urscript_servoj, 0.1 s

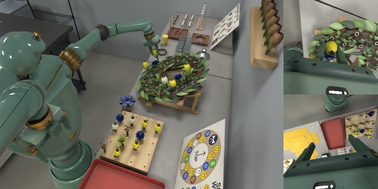R joints 133 42 -79 116 -99 136 -148, 307 -164 432, 0 0 -100, 0 100 0, 110. L joints 138 95 -132 59 125 -87 -101, 356 740 161, 34 -2 -94, 94 1 34, 33. Torso joints 359. Base. Camera 662 -338 971, -24 62 -75, 94 35 -1
servoj([2.3192, 0.7353, -1.3823, 2.0279, -1.7334, 2.3819, -2.5830]) # right
rq_move(0) # right
servoj([2.4120, 1.6564, -2.2960, 1.0215, 2.1830, -1.5227, -1.7689]) # left
rq_move(178) # left
set_torso([0.359])
set_base([0.000, 0.000, 0.0000])

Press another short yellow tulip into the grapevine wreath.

servoj([2.3979, 1.6430, -2.3212, 1.0117, 2.1977, -1.4871, -1.7874]) # left
rq_move(190) # left
set_base([0.000, 0.000, -0.0004])
